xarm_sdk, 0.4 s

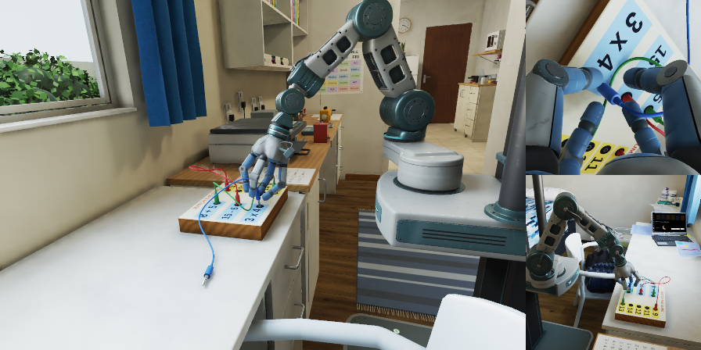R 494 54 844, 32 28 -91, 95 -9 30, 38, tips 0 -29 158, 28 0 158, 0 28 158, -29 0 157. Base. Camera 199 800 1140, 33 -90 -30, -94 -33 -5
arm.set_servo_cartesian([494.1, 53.9, 844.0, 161.6, -17.4, 90.1])
arm.set_gripper_position(201)
arm.move_thumb(0.0, -28.8, 157.5)
arm.move_index(28.2, 0.0, 157.9)
arm.move_middle(0.0, 28.2, 157.8)
arm.move_ring(-28.9, 0.0, 157.4)
base.move(0.0, 0.0, 0.0)

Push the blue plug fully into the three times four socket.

arm.set_servo_cartesian([494.1, 54.0, 843.7, 163.4, -16.0, 89.6])
arm.set_gripper_position(204)
arm.move_thumb(0.0, -28.4, 157.7)
arm.move_index(27.9, 0.0, 158.0)
arm.move_middle(0.0, 28.1, 158.0)
arm.move_ring(-28.4, 0.0, 157.6)
base.move(0.1, 0.0, 0.0)
